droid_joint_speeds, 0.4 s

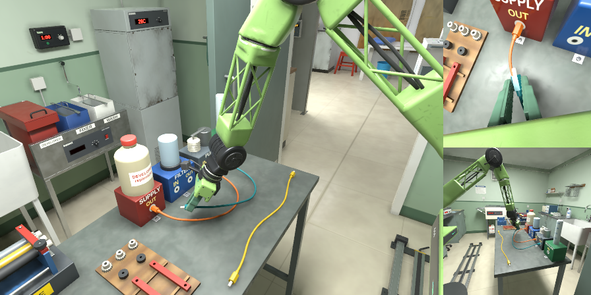R joints -11 44 121 -48 -19 26, 822 210 66, 40 33 -85, 59 -81 -3, 17. Torso joints 717. Base. Camera 343 695 662, 50 -71 -49, -82 -57 -2

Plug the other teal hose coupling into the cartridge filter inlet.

[0.01, 0.01, -0.02, 1.04, 0.11, -0.41, 1.00, 0.000, 0.000, 0.000, 0.000]
